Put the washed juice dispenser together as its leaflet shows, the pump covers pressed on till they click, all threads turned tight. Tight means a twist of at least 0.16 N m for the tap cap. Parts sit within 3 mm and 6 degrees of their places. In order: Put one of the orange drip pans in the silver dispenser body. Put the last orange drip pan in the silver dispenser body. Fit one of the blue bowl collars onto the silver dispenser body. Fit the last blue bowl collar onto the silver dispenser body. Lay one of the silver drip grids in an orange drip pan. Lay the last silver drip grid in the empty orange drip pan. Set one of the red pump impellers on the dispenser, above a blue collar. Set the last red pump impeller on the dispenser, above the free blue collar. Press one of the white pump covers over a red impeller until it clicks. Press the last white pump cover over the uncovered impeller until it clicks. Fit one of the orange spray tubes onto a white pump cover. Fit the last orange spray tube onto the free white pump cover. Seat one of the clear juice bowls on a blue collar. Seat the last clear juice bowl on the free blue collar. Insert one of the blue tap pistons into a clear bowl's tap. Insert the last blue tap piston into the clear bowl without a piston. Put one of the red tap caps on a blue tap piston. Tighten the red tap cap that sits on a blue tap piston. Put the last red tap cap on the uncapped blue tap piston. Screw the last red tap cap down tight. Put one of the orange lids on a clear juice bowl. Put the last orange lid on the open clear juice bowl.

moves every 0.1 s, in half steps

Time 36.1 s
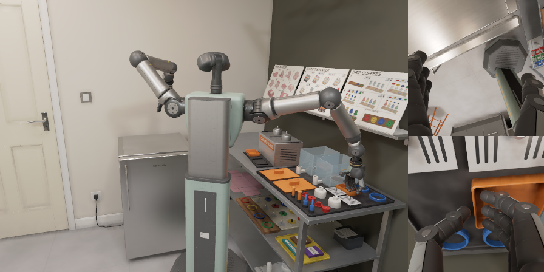C515 R709671602515599505472500596015t500483645i523515647m500515647r477515646e649545580 L442591740500600500597500476126t500576645i523426647m500426647r477426647e408505672

hold
R496498498
hold
Rt500502500i500498500m500497500r500499500
Rt500505500i500495500m500494500r500495500
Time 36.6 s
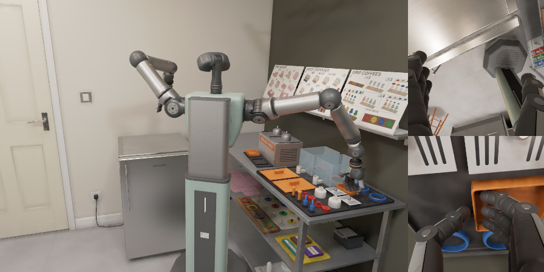C515 R709672602515599505472500596014t500483645i523515647m500515647r477515646e649545580 L442591740500600500597500476126t500576645i523426647m500426647r477426647e408505672

Rt500505500
Rt500505500i500495500m500494500r500495500
Rt500505500i500495500m500494500r500495500
Rt500505500i500495500m500494500r500495500
Rt500505500i500495500r500495500
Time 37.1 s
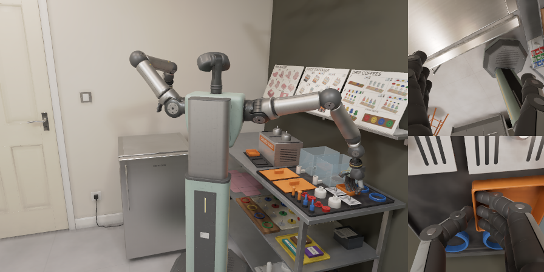C515 R709672602515599505472500596001t500489645i523509647m500508647r477509647e649545580 L442591740499600500597500476126t500576645i523426647m500426647r477426647e408505672

Rt500505498i500498499m500496498r500498499
R499498498t500515492i500493496m500491495r500493496
Rt500525485i500488493m500485492r500488494
Rt500527483i500486493m500483492r500487494
R499496498m500483492r500486494
R499482498i500486494
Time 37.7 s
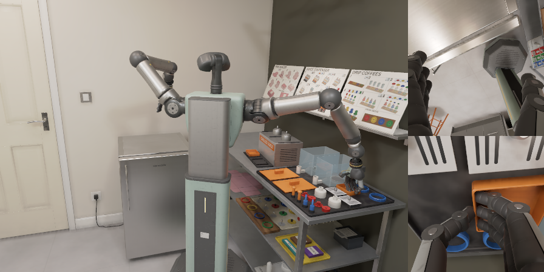C515 R709672602515599505472500596000t500491644i523506646m500506647r477506646e649545580 L442591740499600500597500476126t500576645i523426647m500426647r477426647e408505672

R499468498
R497458500
R493450498
R478438492
R456432486
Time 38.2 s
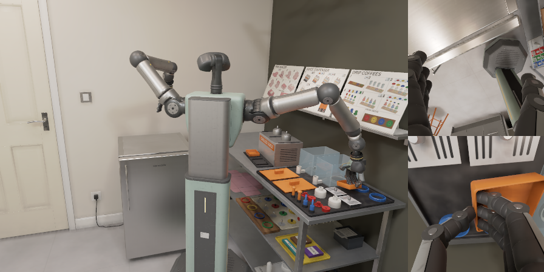C515 R708662602515599505471500596000t500492644i523506646m500506647r477507646e644537577 L442591740499600500597501476126t500576645i523426647m500426647r477426647e408504672

R430442479
R409464472
R405480471
R415492473
R437498481
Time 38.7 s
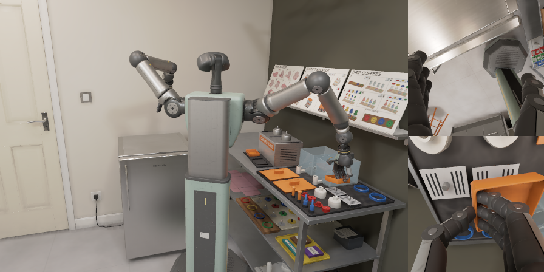C515 R686651595516599505472500596000t500492644i523506646m500506647r477507646e628525568 L442591740500600500597500476126t500576645i523426647m500426647r477426647e408504672

R459498487
R479498493
hold
hold
hold
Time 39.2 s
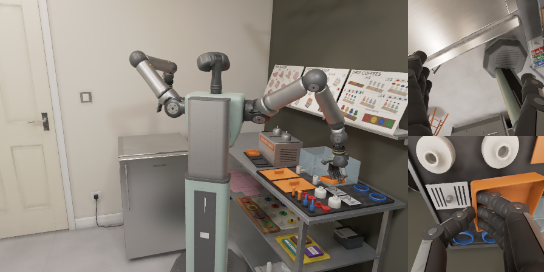C515 R680651593515599505472500596000t500492644i523506646m500506647r477507646e624523567 L442591740500600500597500476126t500576645i523426647m500426647r477426647e408504672

hold
hold
R499500498 L499498498
Re502502496 L499494498e500494500
Rt500524486i500485493m500482491r500486493e506500495 L499488498e500488500
Re509496498 L499484498e500484500
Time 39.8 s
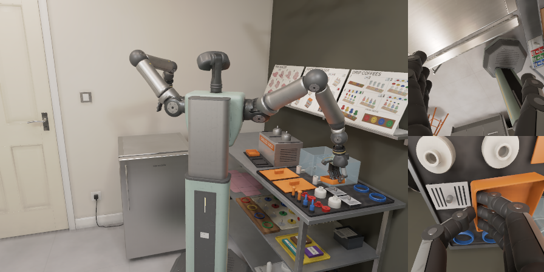C515 R680651593515599505472500596000t500492644i523506646m500506647r477507646e625523566 L442589740500600500597500476126t500576645i523426647m500426647r477426647e408503672

Re512494498 L499482498e500482500
Re513492500 L497478500e500478500
Re516490500 L497474500e500474500
Re517490499 L499470498e500470500
Re517490499 L499468498e500468500
